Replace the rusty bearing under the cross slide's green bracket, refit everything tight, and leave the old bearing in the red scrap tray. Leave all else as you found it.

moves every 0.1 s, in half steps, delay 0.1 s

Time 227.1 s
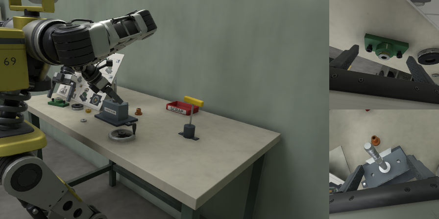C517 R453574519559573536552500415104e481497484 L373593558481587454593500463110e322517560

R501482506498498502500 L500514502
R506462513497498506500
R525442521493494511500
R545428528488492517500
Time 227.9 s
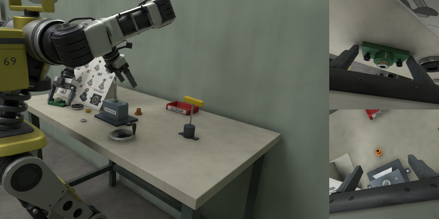C517 R470555523541586530559500419104e502486459 L373595559482587454593500463110e323517560

R592480455486492516500
R593488449484492516500
R592492443484490518500
R590496439486490518500
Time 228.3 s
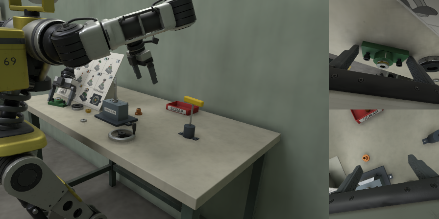C517 R491550513527593523564500424104e513489436 L373595559482587454593500463110e323517560

R589502437484492516500
R589504437484492516500e509518429
R587506435484490516500 L500500500
R585508432482490514500
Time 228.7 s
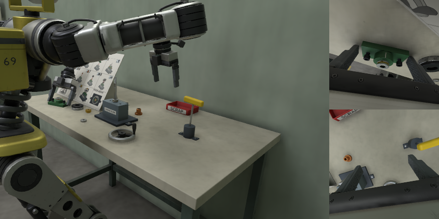C517 R510550499513598514569501428104e515494419 L373595559482587454593500463110e323517560

R581512434482492514500
R574510439484492514500
R554508453489494511500
R534506470493496505500
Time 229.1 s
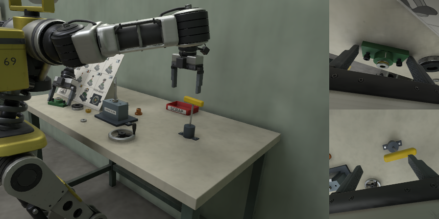C517 R527553485501600502574501433104e516499412 L373595558482587454593500463110e323517560

R516502486496498501500
hold
R500500500
hold
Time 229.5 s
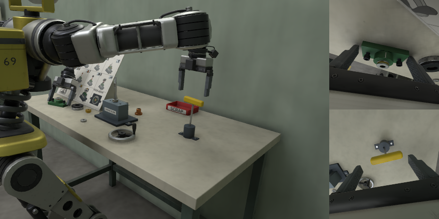C517 R530553482500600500575500434104e516499412 L373595558482587454593500463110e323517560

L500500500500500500460
L500500500500500500460
L500500500500500500460
L500500500500500500490
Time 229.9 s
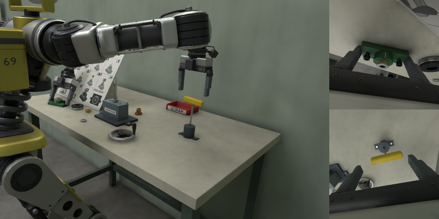C517 R530553482500600500575500434104e516499412 L373595558482587454593500463096e323517560

L500498500500500500490
L500486500500500500490
L502470498
L515448492498504500500
L530430486498506500500
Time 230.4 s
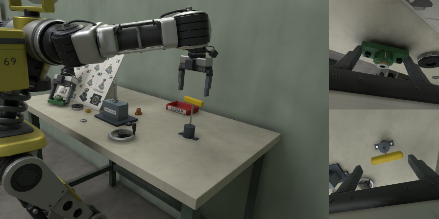C517 R530553483500600500575500434104e516499412 L374590558481587454593500462096e322516559

L549424476500508500500
L560428469500510500500
L567434466500510500500e551480527
Re500494502 L569438465498508500500e559478526
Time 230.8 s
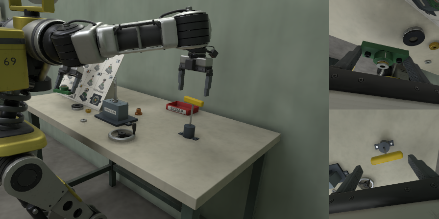C517 R530553483500600500575500434104e516498412 L387574552478587456590500456096e329513564

L571442463498508500500e565478525
L574446461500510500500
L576446461500510500500
L576448461498508500500
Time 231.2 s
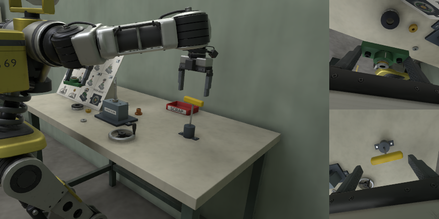C517 R530553483500600500575500434104e516499412 L403562543475587457586500450096e345508569

L576452461498508500500
L578454460500510500500
L580456458500510500500
L580458460500508500500
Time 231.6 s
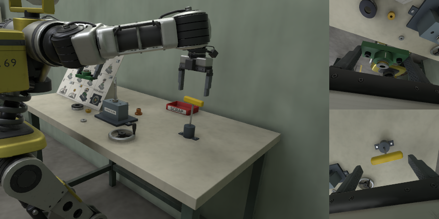C517 R530553483500600500575500434104e516499412 L420552535472587459583500444096e365504570

L580460460500508498500e589474485
L580462458500510498500e592474477
L582466458500510500500e593478470
L582472458498508500500e591486463
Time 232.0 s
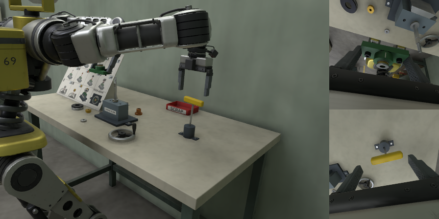C517 R530553482500600500575500434104e516498412 L438544526469587461578500438096e385499565

L573482463498506500500e577492464
L558492471500506500500
L537504483500504498500
L517512492500502498500
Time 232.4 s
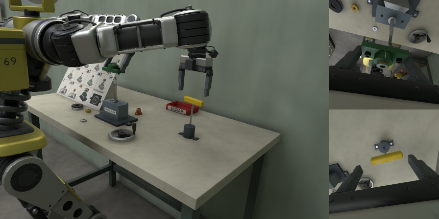C517 R530553482500600500575500434104e516498412 L451543519467587462575500434096e399498558

L506510499
L502502500
hold
hold
L500506500
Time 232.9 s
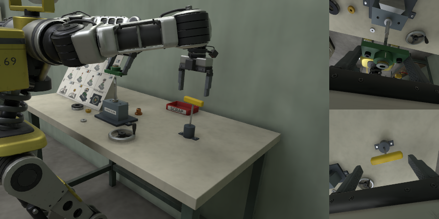C517 R530553483500600500575500434104e516498412 L452544519468587463575500434096e400499558

L500516500
L500522500
L500526500
L500536500
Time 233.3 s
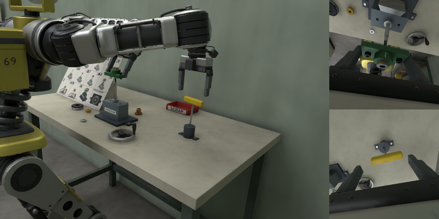C517 R530553483500600500575500434104e516498412 L452548519468587463575500434096e400502558

L498544500500502502500
L500548500
L500550500e502518500
L500550500
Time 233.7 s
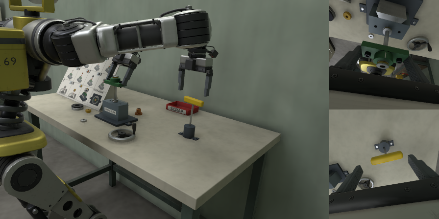C517 R530553483500600500575500434104e516498412 L452559519467587463575500434096e401507558

L500548500
L500550500
L500548500
L500538500
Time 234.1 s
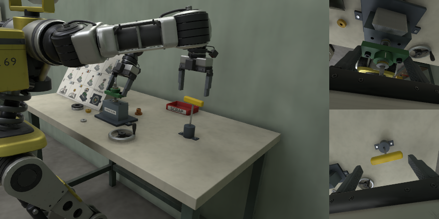C517 R530553483500600500575500434104e516498412 L452571519467587463575500434096e402513558

L500524500
L500510500
hold
hold
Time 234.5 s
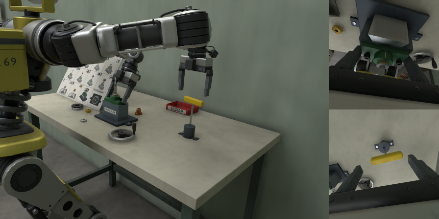C517 R530553483500600500575500434104e516498412 L452575519467587463575500434096e402515558

R504516497504500502500 L500500500500500500514
R507536493505502505500
R505554495
R500562500
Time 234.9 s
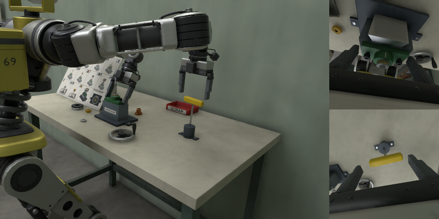C517 R531558482498600502574503433104e516502410 L452575519467587463575500434110e402515558

R500554502
R500536500 L500498500
R500516500 L500482500
L499464506500500498500
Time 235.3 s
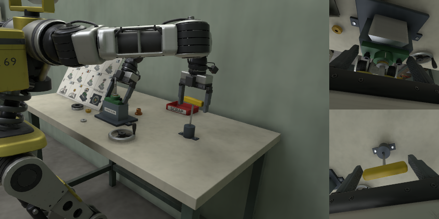C517 R531569482498600502574503433104e517504411 L452575519467587463575500434110e402514558

R500500500 L496452532507500493500
L490450561513500490500e463454519
L470454575516500486500
L446464574516500486500
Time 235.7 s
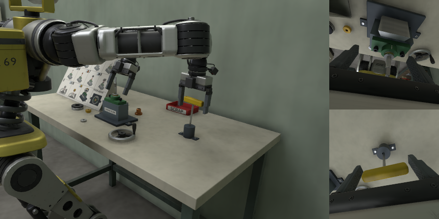C517 R531569482498600502574503433104e517504411 L450565528472591469575500434110e393506563

L433472570516500486500
L429476567516500486500
L425480565516500486500e393482520
L421484563516500486500e390484512
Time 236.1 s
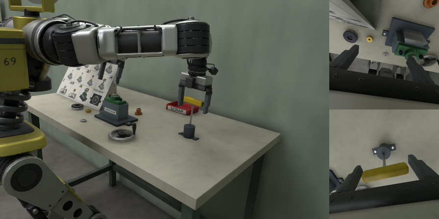C517 R531569482498600502574503433104e517504411 L435559543483597480575499434110e371501569

L420484560516500486500e389492504
L420486558516500486500e388500496
L422488555516500488500
L429490547515500490500
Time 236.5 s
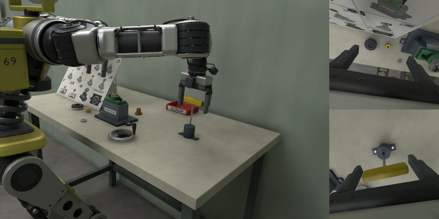C517 R531569482498600502574503433104e517504411 L417555556495600492575499434110e346501568

L449492536511500491500
L469496522507500495500
L487500510
L496500503
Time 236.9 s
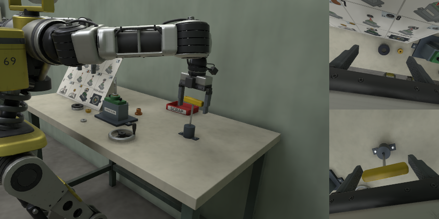C517 R531569482498600502574503433104e517504411 L408554563501600500575499434110e335503565

hold
hold
R500500500500500500460
R500500500500500500460
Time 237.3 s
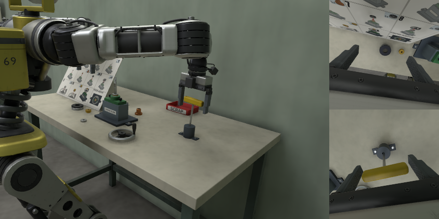C517 R531569482498600502574503433086e517504411 L407554563500600500575500434110e335503565

R500500500500500500460
R500500500500500500490
R500498500500500500490
R500484500500500502490
R502466500
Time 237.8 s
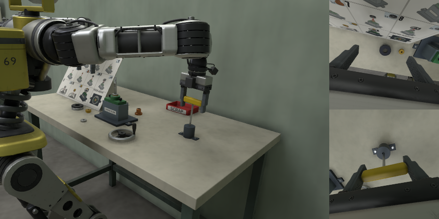C517 R531568482497600502574503433083e516504411 L407554563500600500575500434110e335503565

R502448498
R500438498e495476493
R500448498e496476499
R500466500500500500500
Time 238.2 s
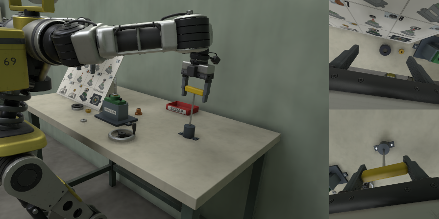C517 R531556481497600502574504433083e516500410 L407554563500600500575500434110e335503565

R502482500
hold
hold
hold
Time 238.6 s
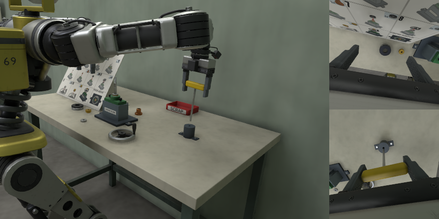C517 R531554481497600503574504433083e516499410 L407554563500600500575500434110e335503565

R484498512500496500500
R465494524500490500500
R441488539500484498500
R423484551500480498500
